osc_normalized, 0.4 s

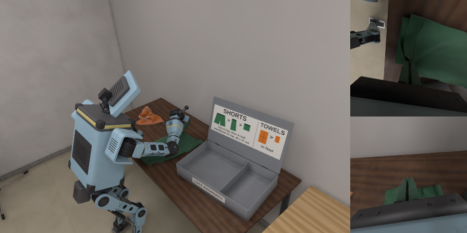R 712 -71 175, 70 10 -70, 14 -99 0, 4. L 287 6 115, 20 -30 -93, 98 0 21, 4. Base. Camera -394 -1306 1267, 52 67 -53, 75 -66 -9

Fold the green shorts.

[0.000, 0.000, 0.000, 0.000, 0.000, 0.000, 0.91, 0.000, 0.000, 0.000, 0.000, 0.000, 0.000, 0.90, 0.000, -0.169, 0.000]
